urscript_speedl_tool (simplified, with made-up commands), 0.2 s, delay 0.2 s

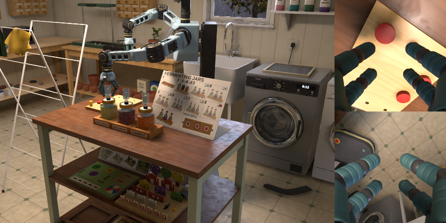R -285 448 2494, 0 100 0, -33 0 95, 22, tips 19 -19 131, 19 19 131, -19 19 131, -19 -19 131. L -339 561 1865, 1 100 1, -100 1 3, 34, tips 19 25 131, 19 -25 131, -19 -25 131, -19 25 131. Base. Camera 678, 0 34 94, 100 -1 0

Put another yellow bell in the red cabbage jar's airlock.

right: speedl(in_tool([0.000, 0.000, 0.000, 0.00, 0.00, 0.00]), a=5)
right: rq_move(204)
right: set_thumb([0.000, 0.000, 0.000])
right: set_index([0.000, 0.000, 0.000])
right: set_middle([0.000, 0.000, 0.000])
right: set_ring([0.000, 0.000, 0.000])
left: speedl(in_tool([-0.015, 0.058, 0.018, 0.01, 0.04, 0.00]), a=5)
left: rq_move(179)
left: set_thumb([0.000, 0.000, 0.000])
left: set_index([0.000, 0.000, 0.000])
left: set_middle([0.000, 0.000, 0.000])
left: set_ring([0.000, 0.000, 0.000])
set_base([0.000, 0.000, 0.00])
